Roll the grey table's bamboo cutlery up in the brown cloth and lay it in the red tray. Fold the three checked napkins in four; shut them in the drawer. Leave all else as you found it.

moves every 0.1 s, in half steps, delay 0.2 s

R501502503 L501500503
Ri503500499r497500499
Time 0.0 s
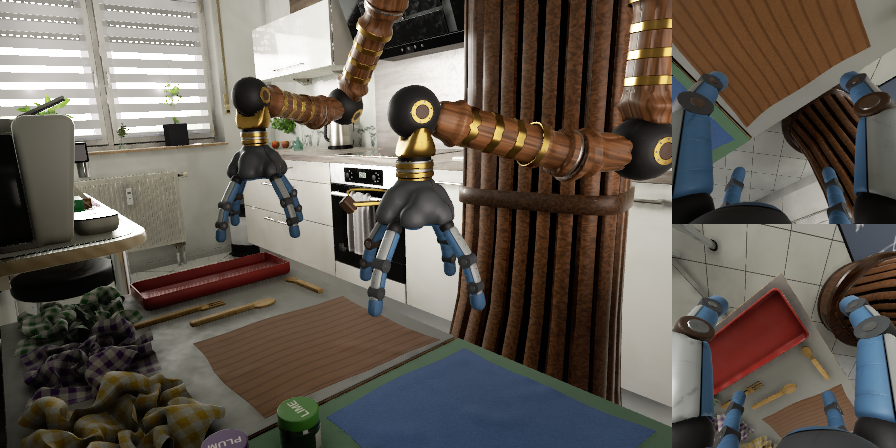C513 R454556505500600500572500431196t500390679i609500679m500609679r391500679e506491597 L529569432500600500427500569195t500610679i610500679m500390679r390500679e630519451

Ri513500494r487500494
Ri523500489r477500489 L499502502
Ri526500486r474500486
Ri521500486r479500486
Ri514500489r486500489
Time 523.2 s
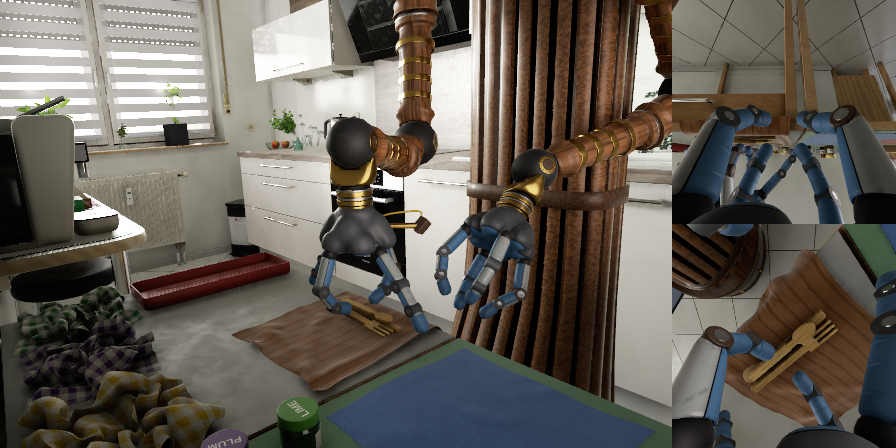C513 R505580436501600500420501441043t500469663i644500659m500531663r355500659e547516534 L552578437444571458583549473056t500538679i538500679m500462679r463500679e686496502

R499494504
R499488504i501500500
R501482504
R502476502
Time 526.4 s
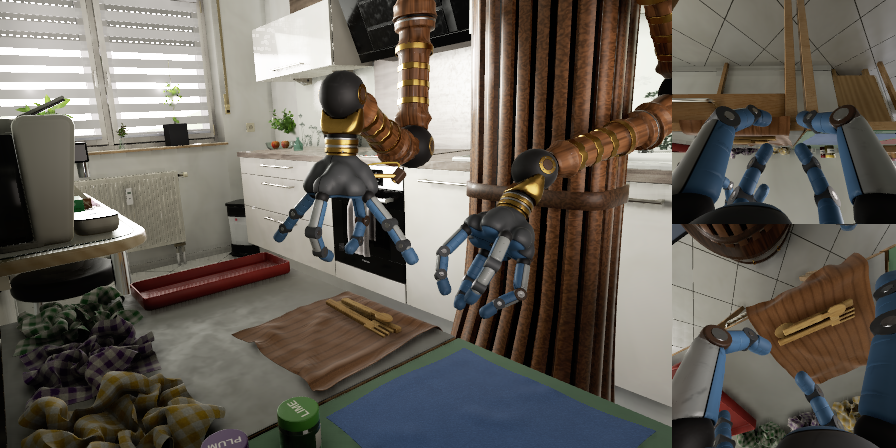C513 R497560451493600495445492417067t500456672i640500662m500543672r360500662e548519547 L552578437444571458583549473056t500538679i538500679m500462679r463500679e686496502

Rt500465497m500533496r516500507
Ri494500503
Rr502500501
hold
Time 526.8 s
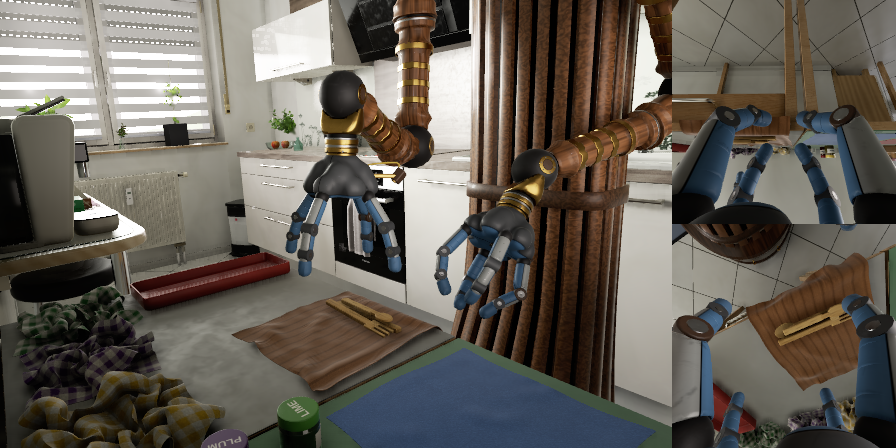C513 R497560451493600495445492417194t500393680i611500678m500606680r389500678e548519547 L552578437444571458583549473056t500538679i538500679m500462679r463500679e686496502

hold
Le497512477
Le502512464
Le504514454
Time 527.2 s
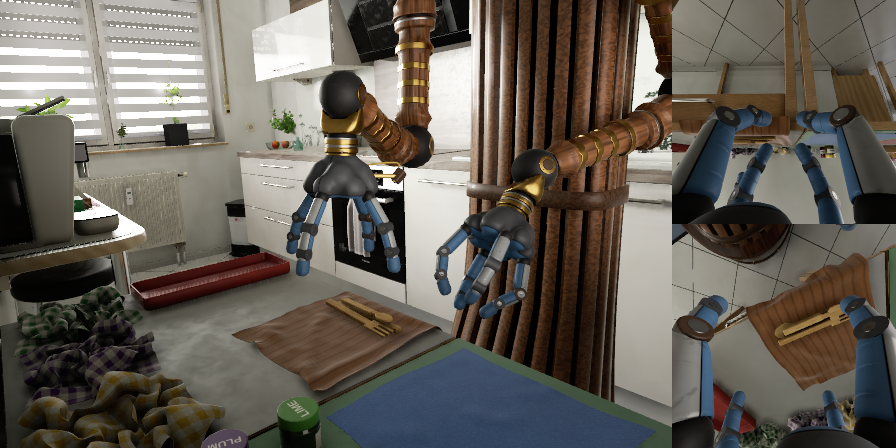C513 R497560451493600495445492417196t500390679i610500679m500609679r390500679e548519547 L552579438444571458583549473056t500538679i538500679m500462679r463500679e686496502

Le505514450
Le505512450
Le503512449
Le503512449
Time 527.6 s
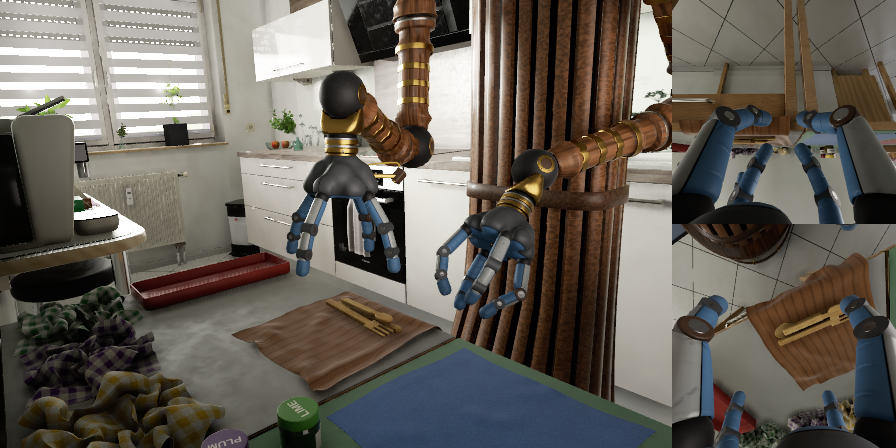C513 R497560451493600495445492417196t500390679i610500679m500609679r390500679e548519547 L552578437444571458583549473056t500538679i538500679m500462679r463500679e688497495

Rt500502500i499500500m500499500r502500500 Lr499500500e500512451
R499500506t500507500i493500500m500494500r507500500 Lt500506500i506500500m500494500r494500500
R500498510498498502500t500512500i488500500m500489500r512500500 Lt500512500i512500500m500488500r488500500
R499496516497494505500t500511500i489500500m500489500r512500500 Lt500512500i512500500m500488500r488500500
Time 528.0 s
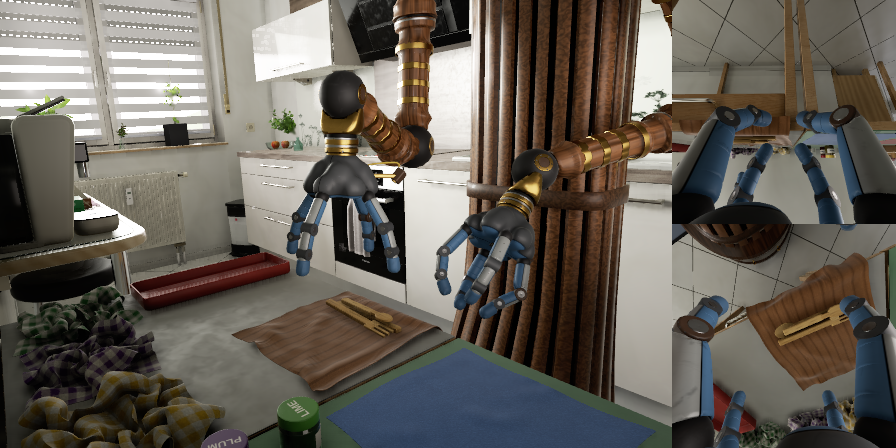C513 R497560451493600495445492417196t500392679i609500679m500608679r392500679e548519547 L552578438444571458583549473056t500538679i538500679m500462679r462500679e690498487

R499494522496492507500t500508500i490500500m500490500r512500500
R499494524496492509500t500505500i489500500m500490500r512500500
R499494526496492509500t500505500i489500500m500490500r512500500 L502502502500500502500
R498494528496492509500t500506500i490500500m500490500r512500500
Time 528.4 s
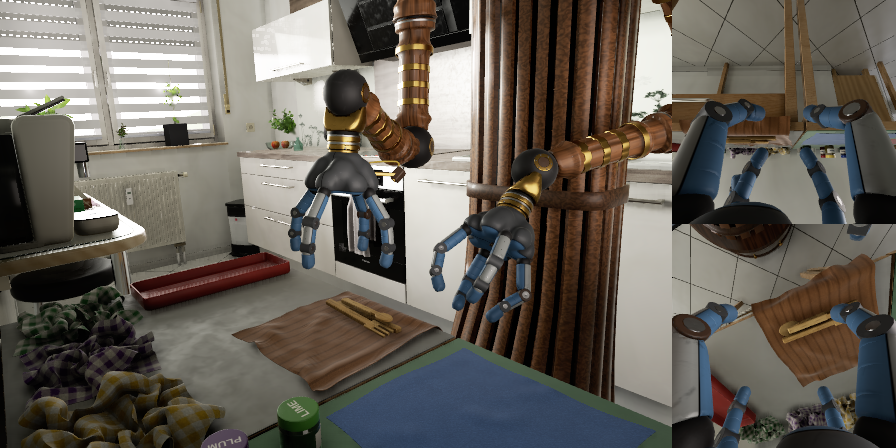C513 R497558455488599492450487414167t500406679i593500679m500593679r409500679e549520553 L552578438444571458583549473081t500551679i550500679m500450679r450500679e691498486

R500496531496490511500t500507500i489500500m500490500r512500500
R502498529496490511500t500508500i489500500m500490500r512500500 L502500502
R502498527496490511500t500508500i489500500m500490500r512500500
R503498525496490511500t500509500i489500500m500489500r512500500
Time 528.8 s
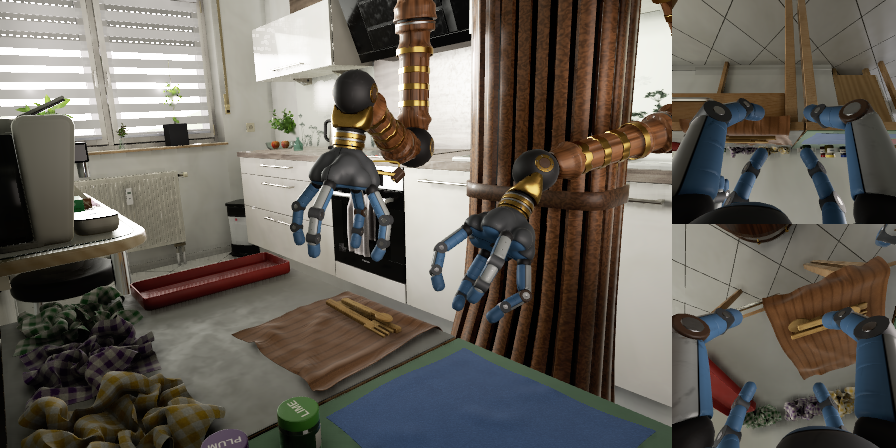C513 R496557461481597487458480412146t500414679i579500679m500580679r424500679e551520563 L552578437443571458582550473082t500551679i551500679m500449679r449500679e691497487

R503500525496490509500t500509500i489500500m500489500r512500500 L502502502498500502500
R505500526496490509500t500509500i488500500m500489500r512500500
R507500524496492511500t500509500i488500500m500488500r512500500e497496532
R507502524494492511500t500511500i488500500m500488500r510500500
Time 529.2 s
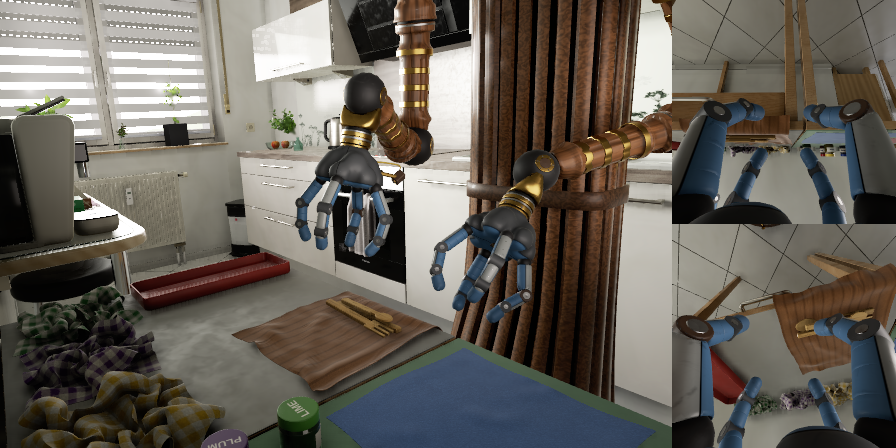C513 R496556465475595483466475409125t500424679i567500679m500569679r437500679e552520570 L552578437443570457582550472082t500551679i551500679m500449679r449500679e691497487

R508502522494490509500t500512500i489500500m500487500r505500500
R510502521496490509500t500512500i494500500m500494500r504500500
R512502519496490511500t500513500i496500500m500495500r502500500 L502502502500500502500
R514504519495492513500t500503499i494500498m500494498r506500499
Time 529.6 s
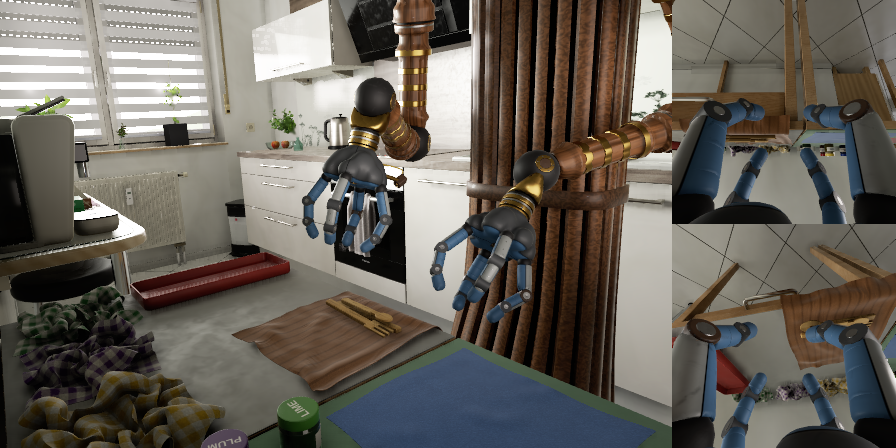C513 R498556470469592477475469408096t500438679i553500679m500554679r447500679e553519582 L552578437443570457582550472082t500551679i551500679m500449679r449500679e691497487

R516506520493496513500t500502500i499500500m500498500r501500500 L501502504498500502500
R517506518493496513500t500502500i501500500r499500500
R517508518493496513500t500504500m500501500 L499502504500500502500
R516510520493496513500i501500500 L500502502499500504500
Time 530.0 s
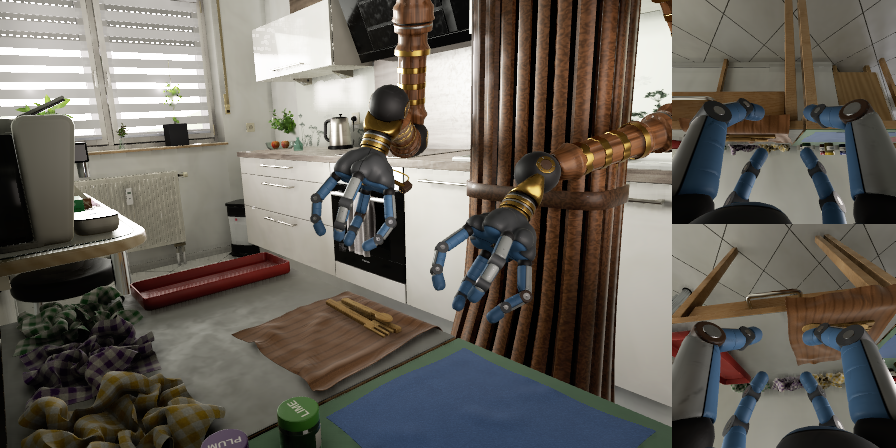C513 R501556473462588472482463409085t500446679i550500679m500550679r451500679e554516592 L552578437442569457581551472082t500551679i551500679m500449679r449500679e691497488

R519512518493496513500 L502504502
R519514518493498513500 L501502504498500502500e494508489
R519516518493496513500 L499502504498500502500e494508491
R519518518493496513500 L499504504498500502500e493508492
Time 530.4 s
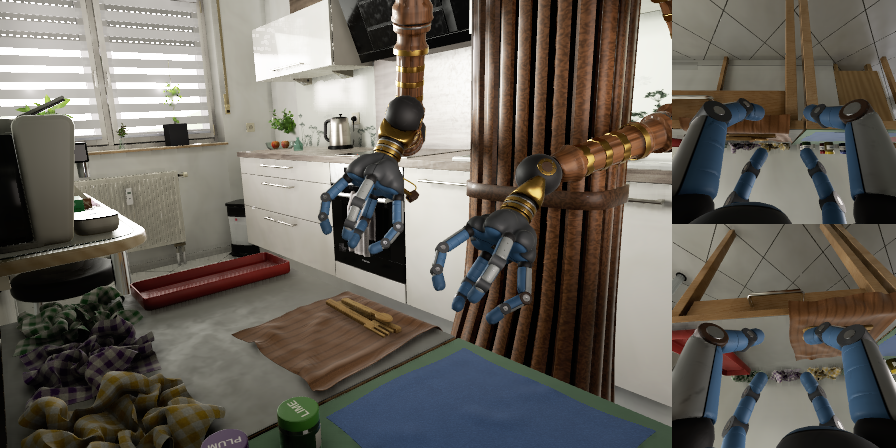C513 R505559477453582466490457410082t500449679i551500679m500550679r449500679e554512605 L552579437440567456580553472082t500551679i551500679m500449679r449500679e691497489

R519518518493496513500 L500504502498500502500e493506494
R517518518493496513500 L500504502498500502500e493506494
R517520516493496513500 L499504504497500503500e493506494
R516522514493496513500
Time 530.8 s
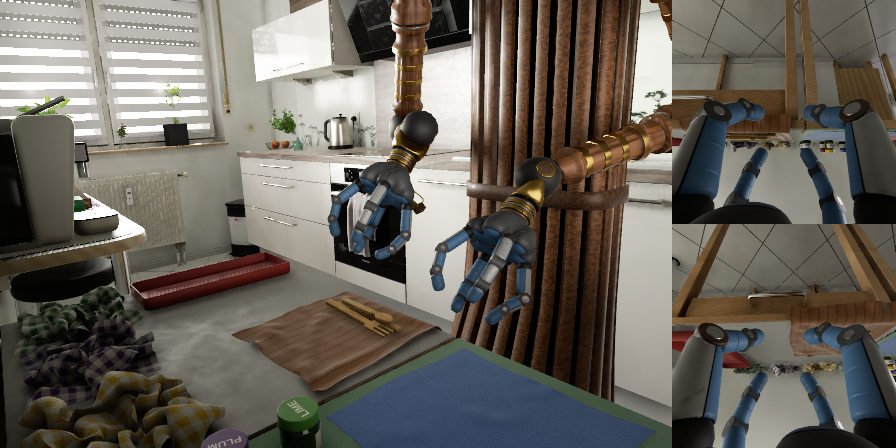C513 R508561480447576462496453412082t500449679i551500679m500550679r449500679e554509612 L552579437440566455580553471082t500551679i551500679m500449679r449500679e691497490

R514522513493496513500 L502504502
R516524510491498512500 L500506502497500503500
R517530508491500512500e498502498 L498508502497500505500
R517536506491500512500 L497510503495498505500
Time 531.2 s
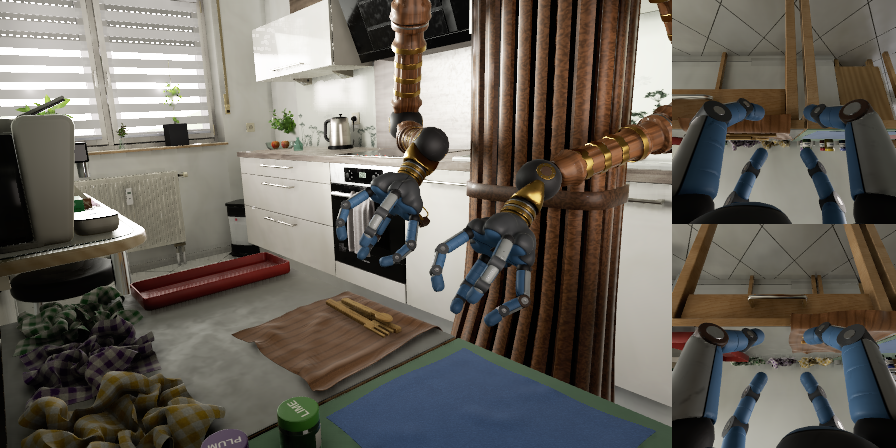C513 R511566482441568456504448415082t500449679i551500679m500550679r449500679e554506617 L551580437438565455579554470082t500551679i551500679m500449679r449500679e691496491

R518540502491500512500 L493512503494500507500
R519542498491500512500 L493514503494500507500
R520544494492500510500 L493516503495500505500
R516542491492498507500 L493516503497500505500
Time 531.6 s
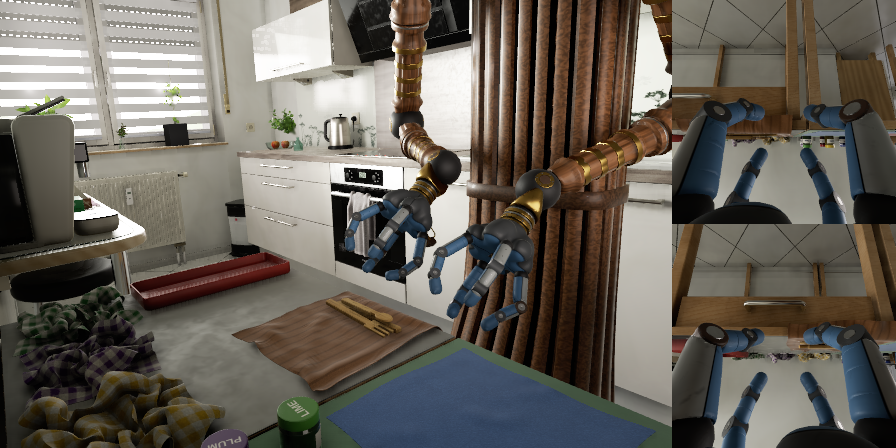C513 R515574481434557452510442419082t500449679i551500679m500550679r449500679e555506617 L550582437435559452576557468082t500551679i551500679m500449679r449500679e687497498

R512540490497498503500 L493516503497500505500
R507534487500500502500 L494514501497500505500
R503530486 L494512501497500505500
R502524488 L496510501497500503500
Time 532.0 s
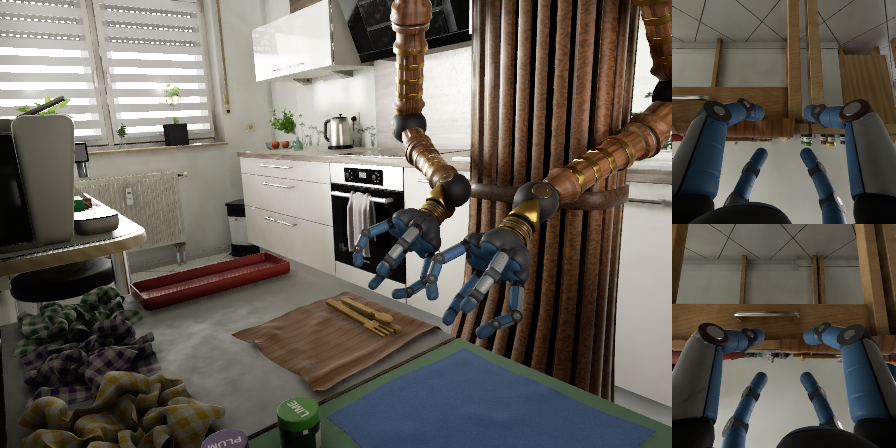C513 R518582479432553449512440421082t500449679i551500679m500550679r449500679e556508614 L548585437433556451574559467082t500551679i551500679m500449679r449500679e684497503

R501518494 L498510502498500502500
R500510498
hold
R500502502
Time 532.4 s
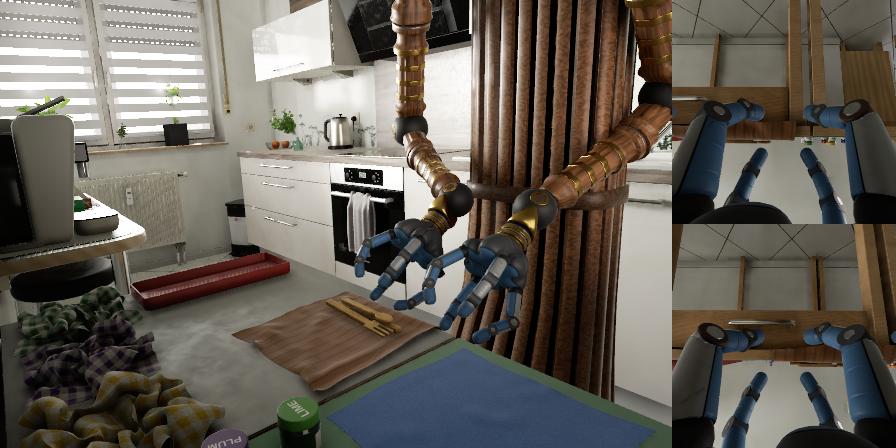C513 R518586476432553450512440421082t500449679i551500679m500550679r449500679e556510610 L547586437432553450573560466082t500551679i551500679m500449679r449500679e680497508

hold
Rt500499500i501500500m500502500r499500500
R498502500t500496500i504500500m500504500r496500500 L498504502t500505500i505500500m500495500r495500500
R495504497m500504500 L494506499
R489506494 L489508494
R484506490 L486508489
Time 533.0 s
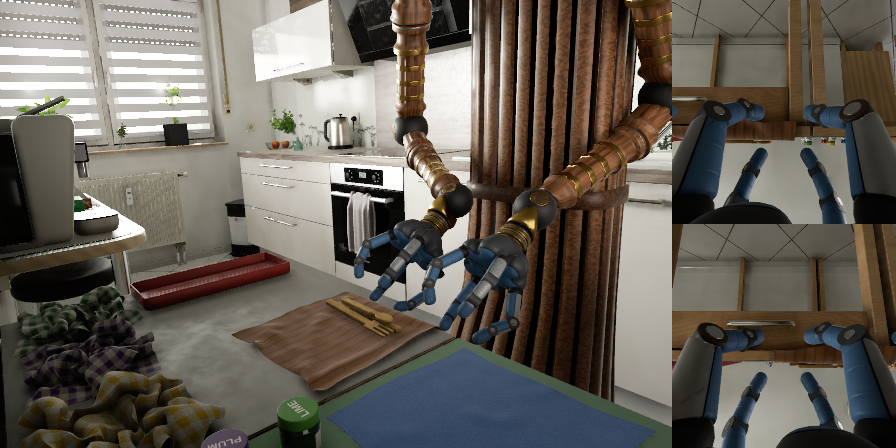C513 R518587476432553450512440421085t500447679i552500679m500552679r448500679e556510609 L547586437432553450572560466084t500552679i552500679m500448679r448500679e679498508

R480506488 L482508488
R479506485 L479506485
R477504485e489512473 L477504483
R475502484 L477504485
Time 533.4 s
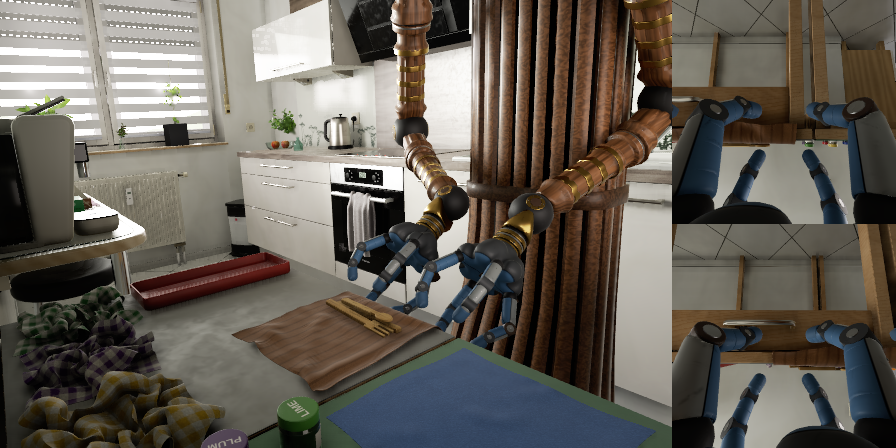C513 R514588473432553450512440421090t500445679i555500679m500555679r445500679e556511607 L543588434432553450572560466092t500556679i556500679m500444679r444500679e677500504

R475502484 L475502484
R477500485 L475502484
R479500485 L476500487
R480500488 L480502488
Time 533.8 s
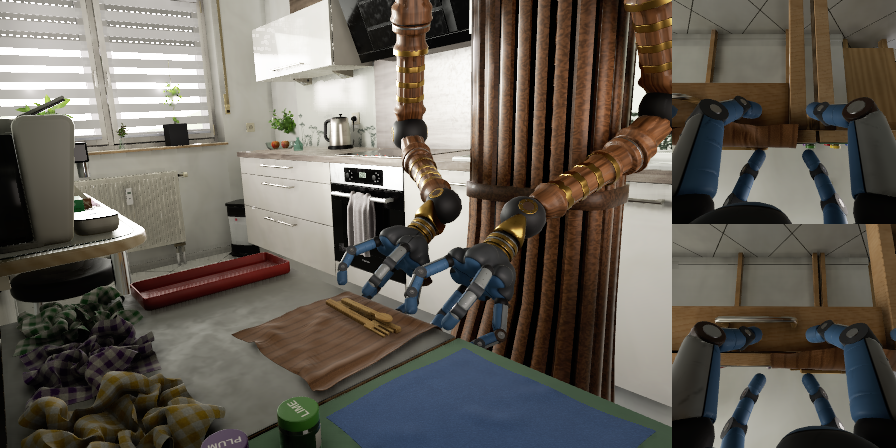C513 R508588469432553450512440421090t500445679i555500679m500555679r445500679e555513603 L538588430432553450572560466092t500556679i556500679m500444679r444500679e674504498

R484500490 L484502490
R489502494 L491502494
L496500499
R500500502 L498502502
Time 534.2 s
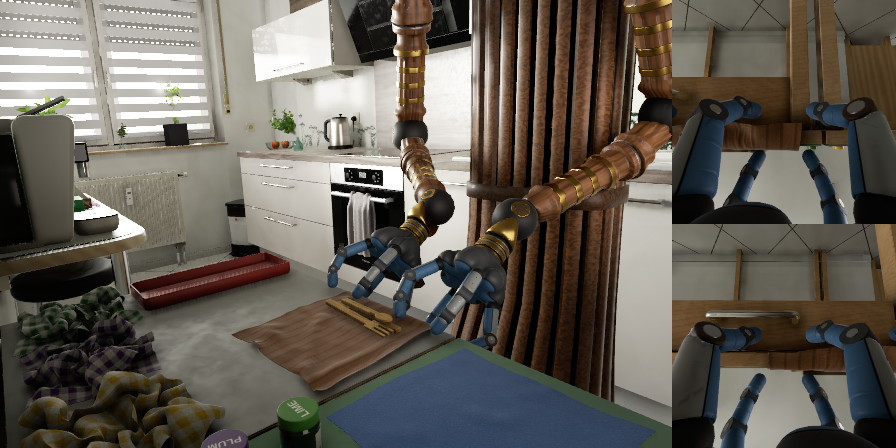C513 R504588466432553450512440421090t500445679i555500679m500555679r445500679e555514601 L533588426432553450572560466092t500556679i556500679m500444679r444500679e671507494

hold
hold
R502500502t500501500i499500500m500499500r501500500 L503498505t500498500i498500500m500502500r502500500
R501496504t500502499i496500499m500497499r503500499 L505494505t500497499i496500499m500504499r504500499
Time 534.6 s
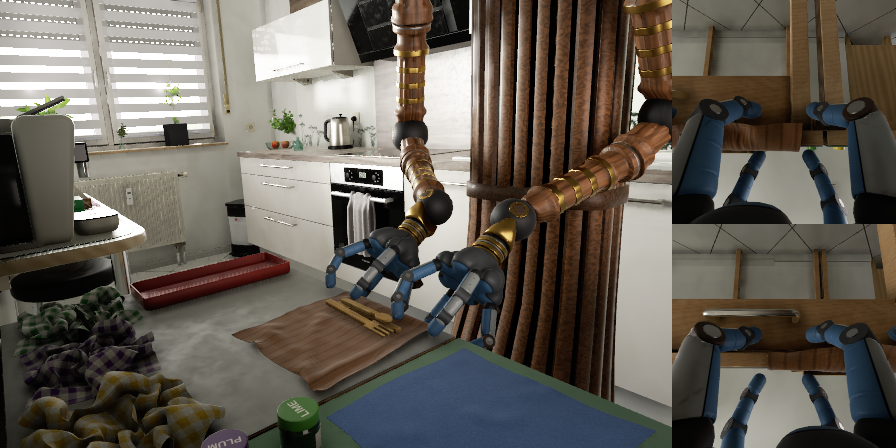C513 R503588465432553450512440421090t500445679i555500679m500555679r445500679e555514600 L532588425432553450572560466092t500556679i556500679m500444679r444500679e671508493

R503494505t500507498i490500498m500491498r509500498 L503492505t500493498i490500497m500510497r510500497
R503496505t500504500i496500500m500496500r504500500 L503494505t500495500i495500500m500505500r505500500
R503496505t500503501i497500501m500497501r503500501 L503494505i497500501m500503501r503500501
R503494505t500502501i497500501m500498501r502500501 L503494505t500497501i498500501m500502501r502500501
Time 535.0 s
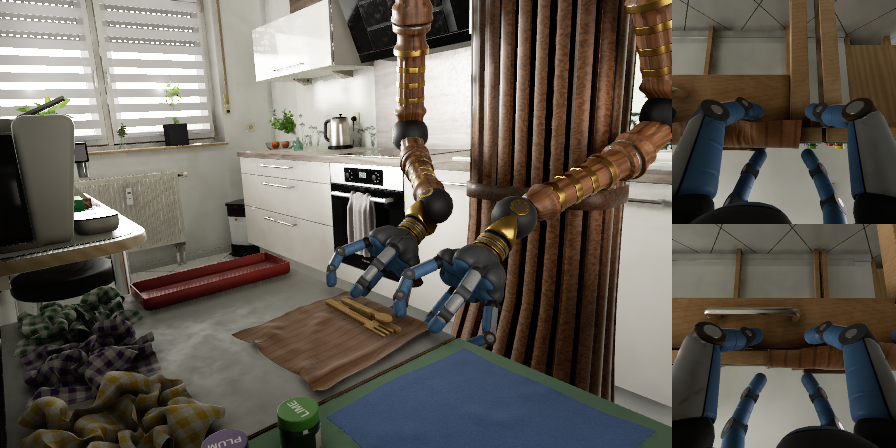C513 R504587465432553450512440421084t500448678i551500678m500551678r448500678e555514601 L533587426432554450573560466084t500552678i551500678m500449678r449500678e672507493

R503494503t500504500m500496500r504500500 L505494505t500496500i496500500m500504500r504500500
R503496505t500505500i495500500m500496500r505500500 L505496505t500497499i496500499m500504499r504500499
R503496505t500504500m500496500r505500500 L505496505t500498500i498500500m500502500r502500500
R503496505t500504500i495500500m500496500r504500500 L505494505t500496500i496500500m500504500r504500500
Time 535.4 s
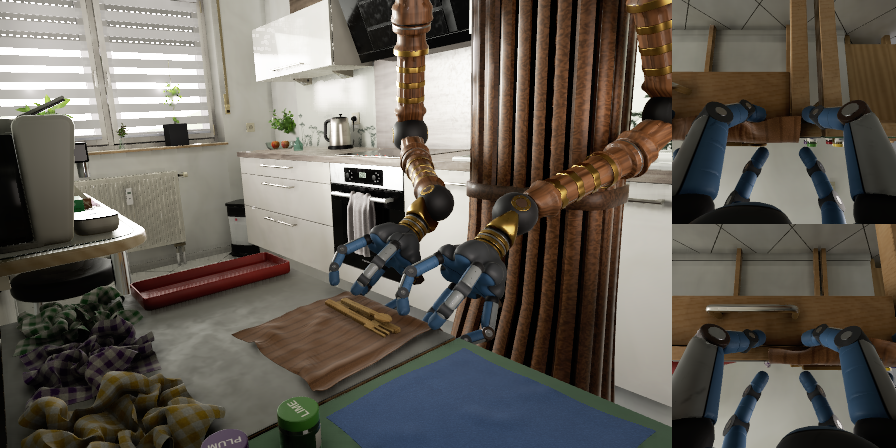C513 R504585466432553450512440421074t500453679i546500679m500547678r453500679e555513602 L533585426432554450572560466073t500547679i546500679m500454679r454500679e673506493

R503496505t500504500i496500500m500496500r504500500 L505494505
R503496505t500504500i495500500m500496500r504500500 L505496507t500496500i496500500m500504500r504500500
R503496505t500504500i496500500m500496500r504500500 L505498507t500496500i496500500m500504500r504500500
R503496505t500504500i495500500m500496500r504500500 L505498505t500496500i496500500m500504500r504500500
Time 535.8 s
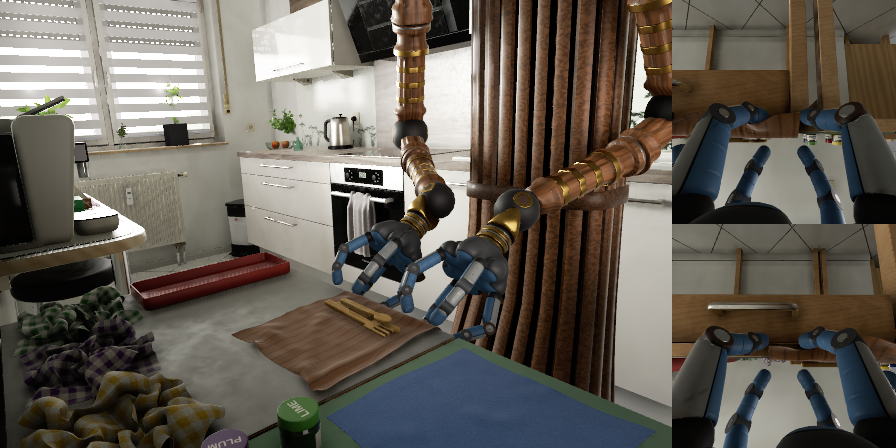C513 R505584466432553450512440421065t500458679i541500679m500542678r458500679e555513602 L534584427432554450572560466066t500543679i543500679m500457679r457500679e674506493

R503496505t500504500i496500500m500496500r504500500 L507496506t500496500i496500500m500504500r504500500
R503496505t500504500i495500500m500496500r504500500 L507496508t500496500i496500500m500504500r504500500
R505496505t500504500m500496500r505500500 L507496508t500496500i496500500m500504500r504500500
R505496505t500504500i495500500m500496500r505500500 L507496508t500496500i496500500m500504500r504500500
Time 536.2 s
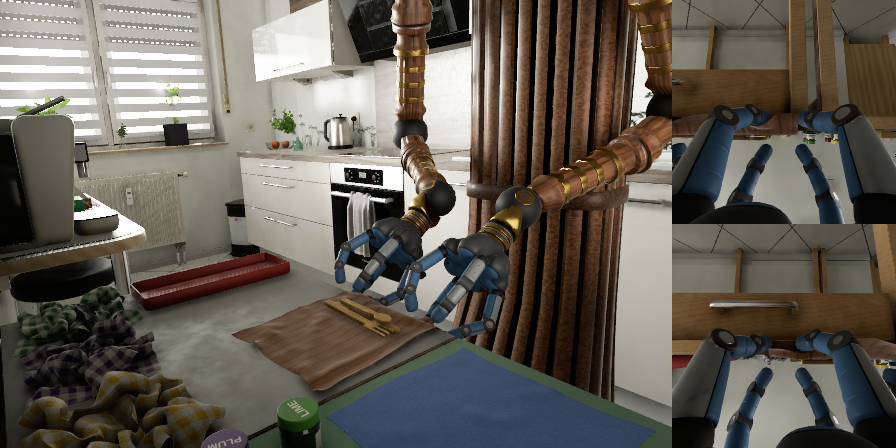C513 R505583467432553450512440421055t500463679i536500679m500538678r463500679e555513603 L535583428432554450573560466057t500538679i538500679m500462679r462500679e676505494

R505498505t500504500m500496500r505500500 L507498508t500496500i496500500m500504500r504500500
R505498505t500504500i495500500m500496500r505500500 L507498508t500496500i496500500m500504500r504500500
R505496505t500504500m500496500r505500500 L507498508t500496500i496500500m500504500r504500500
R505496505t500504500i495500500m500496500r505500500 L507498508t500496500i495500500m500504500r504500500
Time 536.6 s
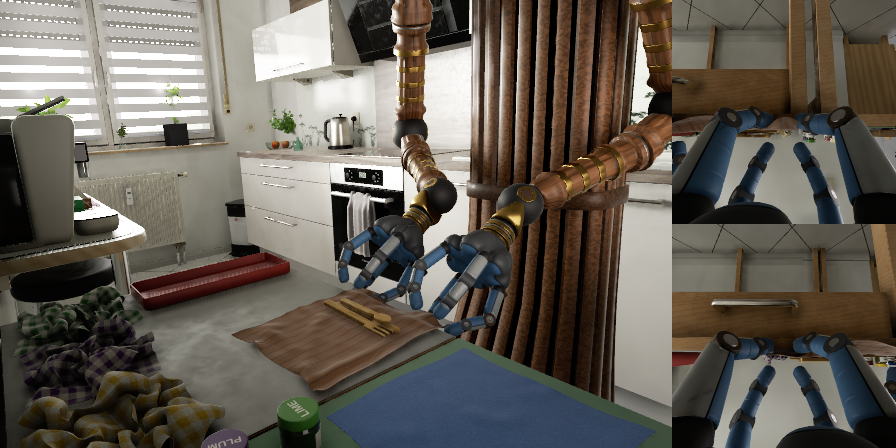C513 R506582468432553450512440421046t500468679i531500679m500533678r468500679e555513604 L537582429432554450573560466047t500533679i534500679m500466679r466500679e677504495

R505498507t500504500m500496500r504500500 L507498506t500496500i495500500m500505500r505500500
R505498507t500503500m500496500 L507498506t500496500i495500500m500505500r505500500
Ri497500499m500498499r503500499 Lt500499500i499500500m500501500r501500500
Rt500506497i490500495m500491496r510500495 Lt500495498i492500497m500507497r508500497
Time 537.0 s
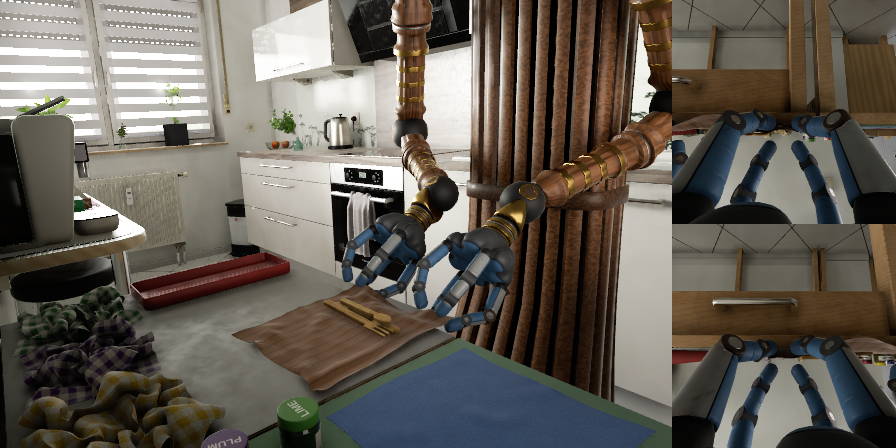C513 R507581468432553450512440421036t500473679i526500679m500529679r474500679e555512605 L538581430432554450572560466037t500528679i529500679m500471679r471500679e678503496

Rt500510495i484500492m500486493r516500492 Lt500491495i486500493m500514493r514500493
Ri486500493m500487494 Lt500489495i483500492m500517492r517500492
Rt500504498i492500497m500493497r507500497 Lr511500494
Rt500492505i513500507m500510507r487500507 Lm500505498
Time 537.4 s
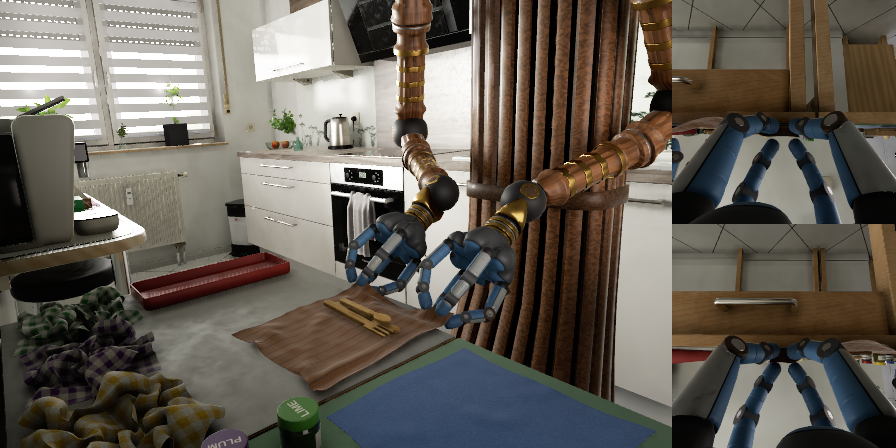C513 R508580469432553450512440421020t500480676i517500675m500520675r483500675e555512605 L538581430432553450572560466023t500522676i520500676m500479676r480500676e679503496

Rt500490506i517501508m501513508r484500508 Lt500499500i498499499m501502499r501500500
Rt500493504i512501506m500510506r489500506 Lt500501502i501499501m501499501r498500502
Rt500501500i500501500m500499500r499500501 L501502504t500498500i496499499m501503499r503500500
R502502502t500506497i490500496m500491496r508500497 Lt500497499i494499498m501505498r505500498
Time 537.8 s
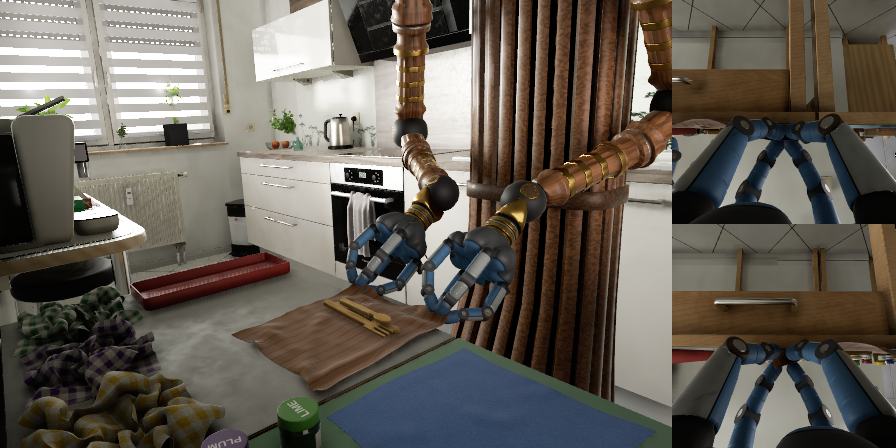C513 R508580469432553450512440421026t500477678i521500678m500522678r479500678e555512605 L538581430432553450572560466008t500515674i512501672m499487672r488500672e679503496

Rt500503500i497500499m500497499r502500499 Lt500496498i493499497m501506497r506500497
Rt500503499i495500498m500494498r505500498 Lt500496498m501507497
Rt500506497i491500495m500490495r510500495 L501502504r506500497
Rt500501500i501500500m500500501r499500500 Li494499497
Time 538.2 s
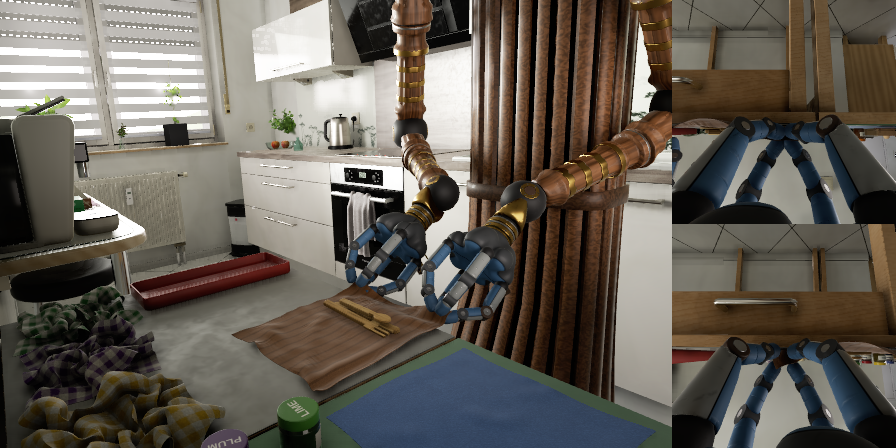C513 R508581468432553450512440421021t500479678i519500677m500520678r480500678e555512605 L538581430432553450572560466007t500514674i512501673m499487673r488500673e679503496

Rt500502499i497500499m500497499r503500499 L502502502
Rt500498503i505500504m500505504r495500504 L502502502i493498496
Rt500501500i499500500m500498499r501500500
Rt500505497i493500496m500491495r508500496 Lt500496498
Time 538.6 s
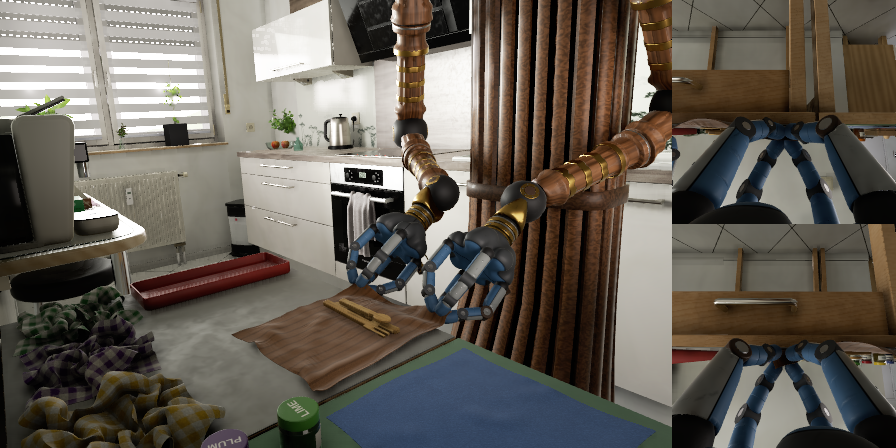C513 R508581468432553450512440421014t500482677i516500676m500516677r483500676e555512605 L539581430432553450572560466006t500514674i512502673m499488673r489500673e679503496

R502504502t500499500i502500501m500501501r499500501
Rt500501500i499500500m500499500r502500500 L501502504
Rt500505499i493500497m500494497r506500497 Lr506500497
Rt500510495i486500492m500487492r513500492 L502502502
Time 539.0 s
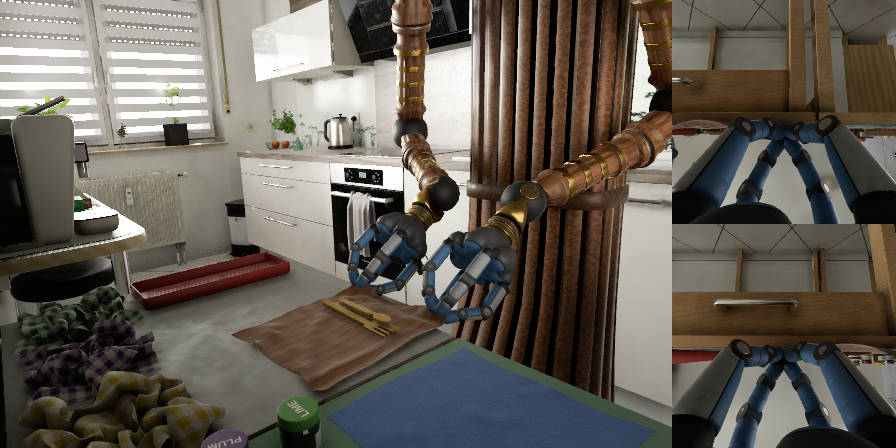C513 R508581468432553450512440421012t500483677i516500677m500515677r484500677e555512605 L539581430432553450572560466006t500514674i512502673m499488673r489500673e679503496

Rt500497502i504500502m500504502r497500502 L502502502
Rt500499500i499501500m501498500r502500500
Rt500504498i493501496m501492496r509500496
Rt500508496i489500494m501488494r512500494
Ri489501493m501488493r512500493
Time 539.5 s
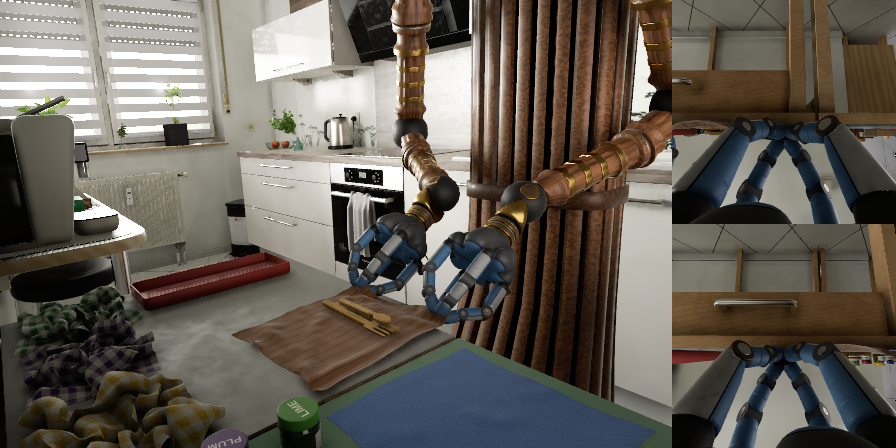C513 R508581468432553450512440421007t500486676i513499676m499512676r488500676e555512605 L539581430432553450572560466006t500514674i512502673m499488673r489500673e679503496

R501502504t500507496i489501494 L501502504
hold
L501504504m501507496
R502502502
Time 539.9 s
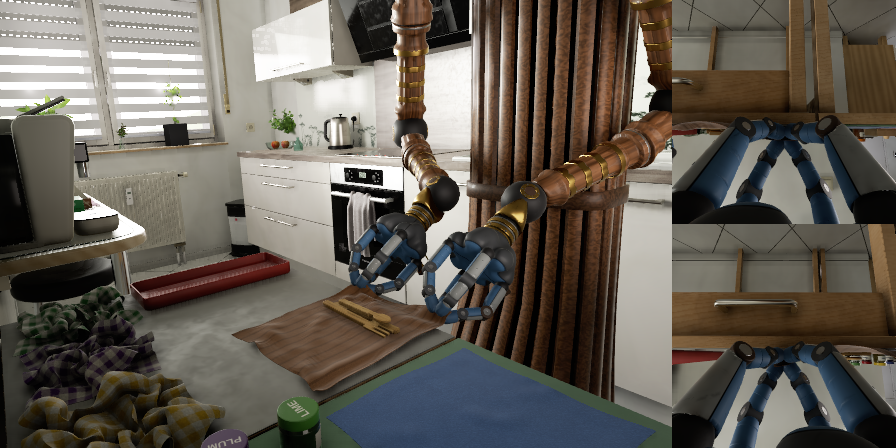C513 R508581469432553450512440421003t500488676i512499675m499511675r488501676e555512605 L539581430432554450572560466006t500514674i512502673m499488673r489500673e679503496

L502502502
hold
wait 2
R500500502500500498500 L502498502
R500496502501500496500 L502494502500500498500
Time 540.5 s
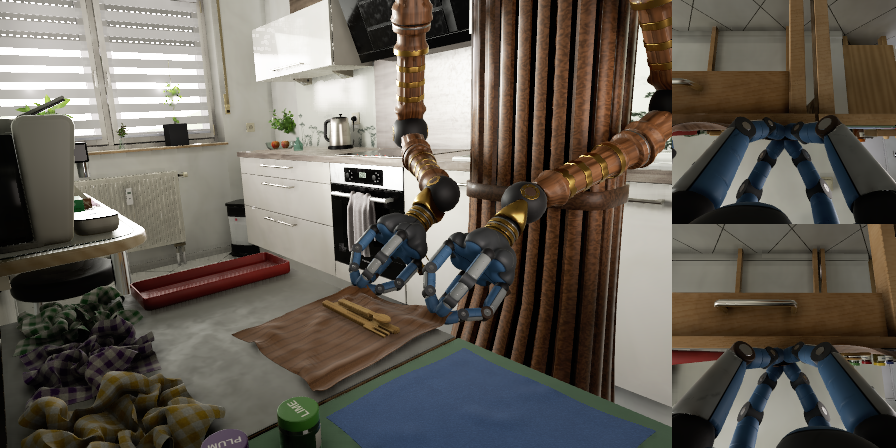C513 R508581469432553450512440421003t500488675i512498675m499511675r488501676e555512605 L539581430432553450572560466006t500514674i512502673m499488673r489500673e679503497

R500490502503500495500 L500488502503500495500
R500486502506500493500 L496484499506500491500
R498484500506500489500 L494482499506500489500
R495482497509500488500 L494482499506500489500
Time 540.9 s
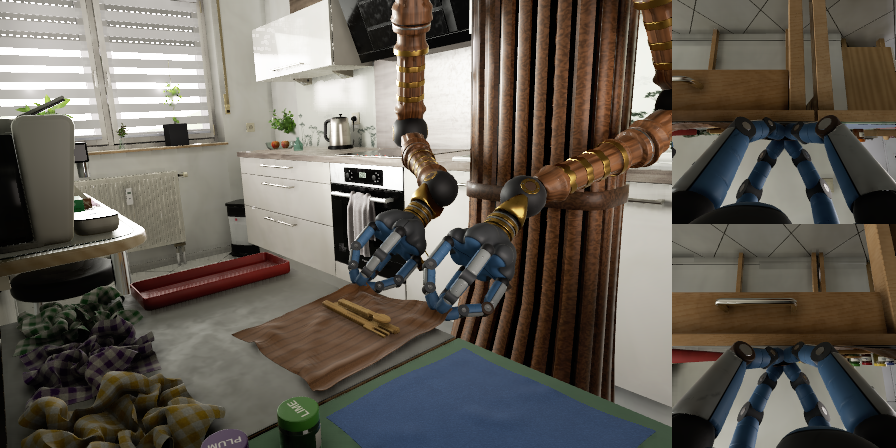C513 R508579469434557451510442419003t500488675i512498675m499511675r488501676e555512606 L539579430434557451575558467006t500514674i512502673m499488673r489500673e681503491

R492482498509502488500 L492480498508500490500e491516445
R495482497508502490500 L490480498509500488500
R493482494508500490500 L487482495509500488500
R489482494509500488500 L487482493509500488500
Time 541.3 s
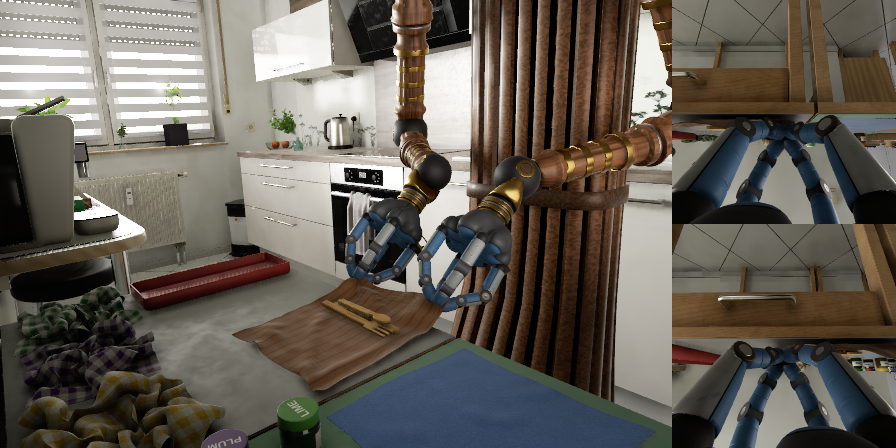C513 R507575468440566456504447415003t500488675i512498675m499511675r488501676e555513604 L537574429439566455579553471006t500514674i512501673m499488673r489500673e680505482

R485484493509500488500 L485482493509500488500
R486486491509500488500 L486486491509500488500
R486488491509500488500 L482486490509500488500
R486488489509500488500 L484488490509500486500
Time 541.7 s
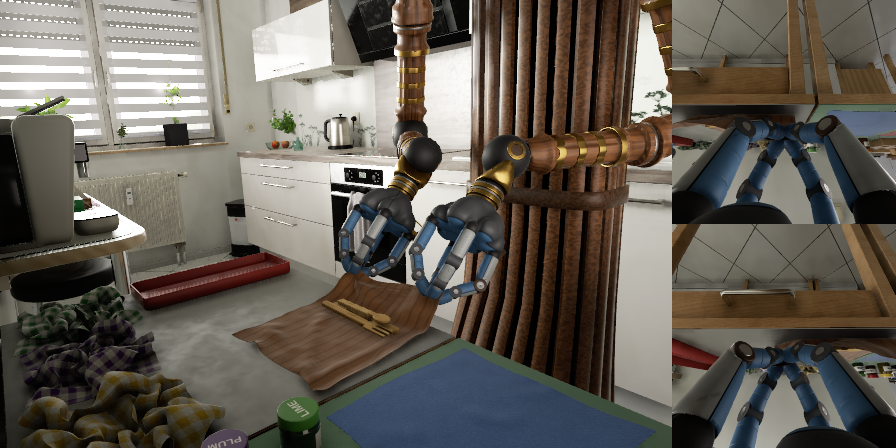C513 R504572466445574460500452412003t500488675i511498675m499511675r488501676e555514600 L534571427445573460584548474006t500514674i511501673m498488673r489500673e677508477

R484490490511500486500 L484490490511500486500
R484490490512500484500 L482490490512500484500
R484492490512500484500r512499493 L480492490512500484500
R482494490512500484500 L480492488512500484500
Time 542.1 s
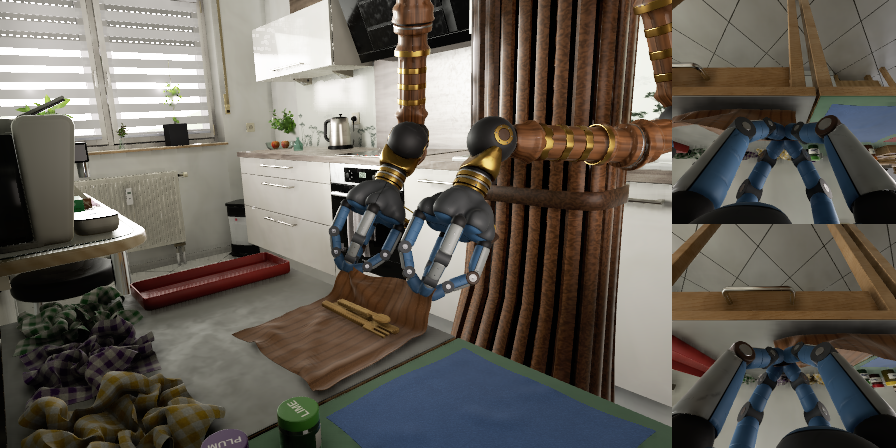C513 R501569463454582466496459409003t500488675i511498675m499511675r488501676e554516593 L531569425453582466588541477006t500514674i511501673m498488673r489500673e668512474

R482494488512500484500 L482494488512500482500
R482496488512502484500 L480494488512500482500
R482498490512502484500 L480496488512500484500
R482498490512500484500 L480500488512498484500
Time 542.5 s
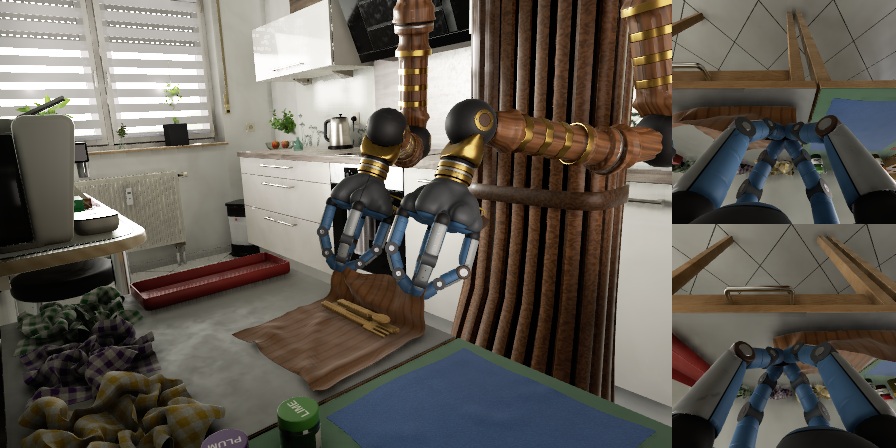C513 R498568461465590473491468406003t500488675i511498675m499511675r488501676e554519582 L527567422464590474593532480006t500514674i511501673m498488673r489500673e654517471

R482500488512500482500 L482502488510498484500
R482504490512500482500 L480502488512500484500
R484504488512500484500 L480504488512500482500
R482504490514500484500 L482506488512500482500
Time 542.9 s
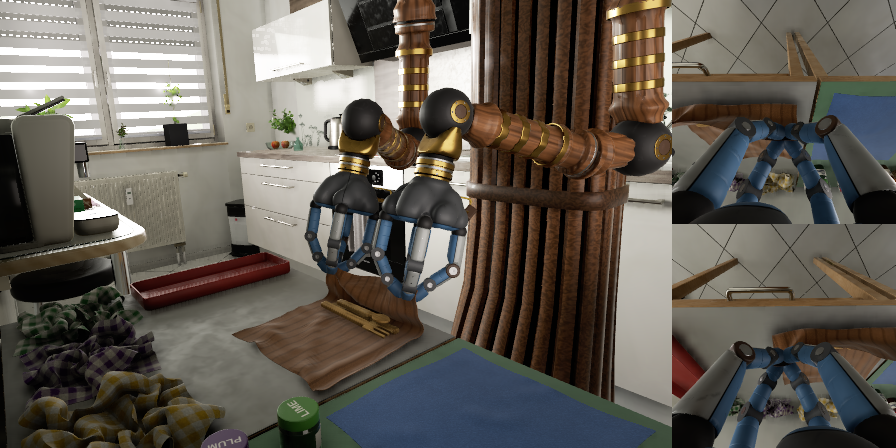C513 R494568458477596482487479403003t500488675i511498675m499511676r488501676e552520569 L523567419475595482596522483006t500513674i511501673m498488673r488500673e640520468

R484506490514500484500 L484506490512500484500
R486508491512500484500 L486506491512500484500
R485510493512500484500 L486508491512500482500
R485510493512500484500 L485512493512500482500
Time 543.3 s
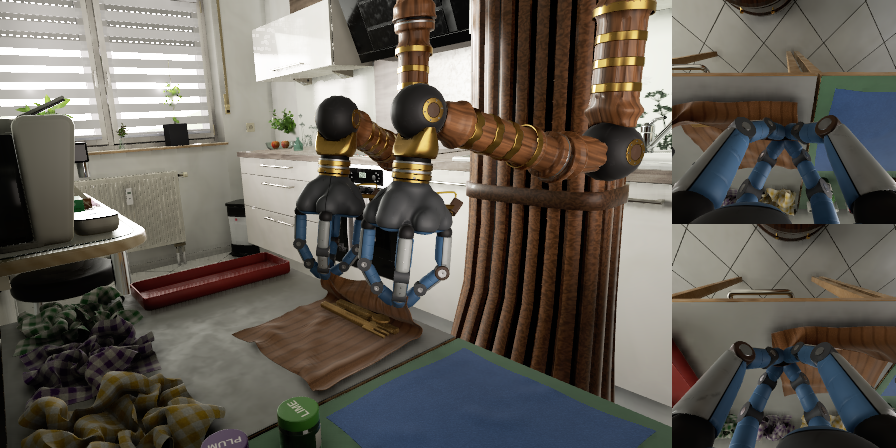C513 R491569455489599492486490402003t500488675i511498675m499511676r488501676e549520555 L519569416488599492598511485006t500513674i511501673m498488673r488500673e625520464

R487512493512500484500 L487514493512500484500
R489514494514500484500 L487516493512500484500
R489516494512500484500 L489516494512500484500
R489516494512500484500 L491516494510500484500
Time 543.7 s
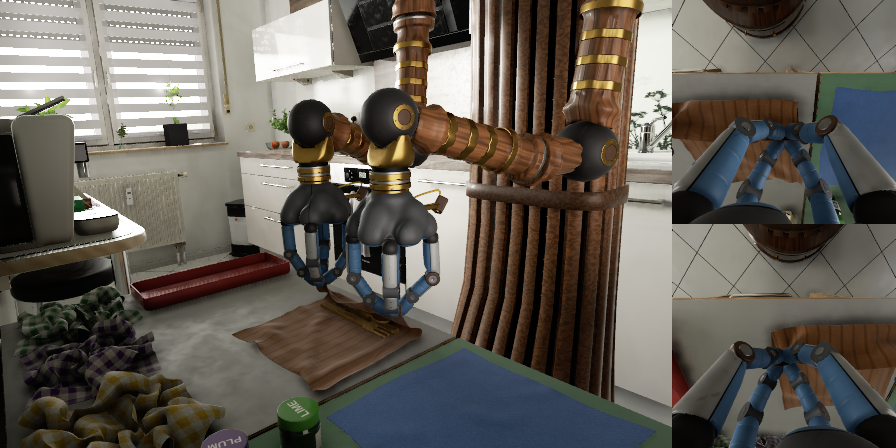C513 R488572453502600501485501401003t500488675i511498675m499511676r488501676e545518543 L517571414501600501599500485006t500513674i511501673m498488674r488500673e611519461

R492516498511500486500 L493518496509500486500
R494516499508500490500 L493516496509500488500
R496512499506502493500 L496512499506500491500
R498508500503502495500e489484457 L498508502503500495500
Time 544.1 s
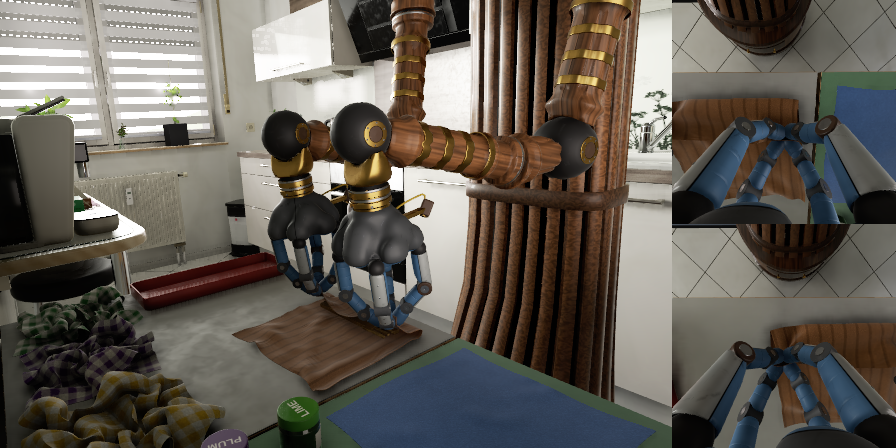C513 R486576452514598510486512402003t500489675i511498675m499511676r488501676e540515530 L515576413514599511598488484006t500513674i511501673m498488674r488500673e598516456

R500504502 Lm502507496
L500502502
hold
hold
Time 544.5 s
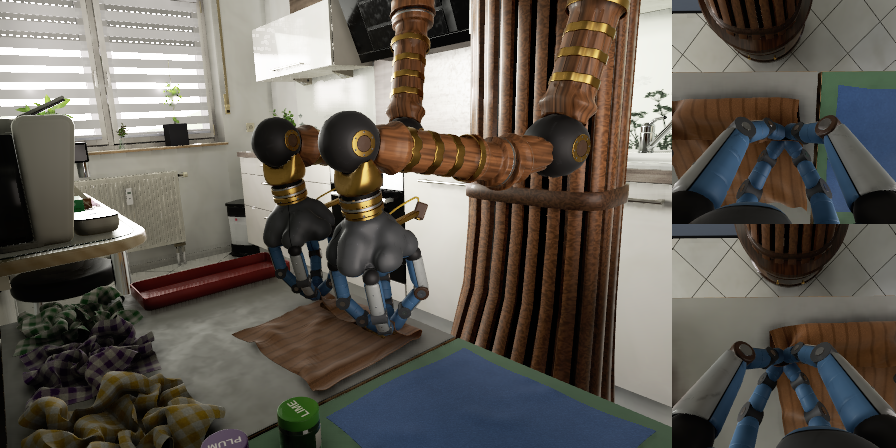C513 R485577452517598512486514402003t500489675i511498675m499511676r488501676e540514527 L514577412516598512598486484006t500513674i511501673m498488674r488500673e596516455

R500502502
R500504502 L500502502
R500506502 L500504500
R500506502 L500506500
R498506502 L500506502
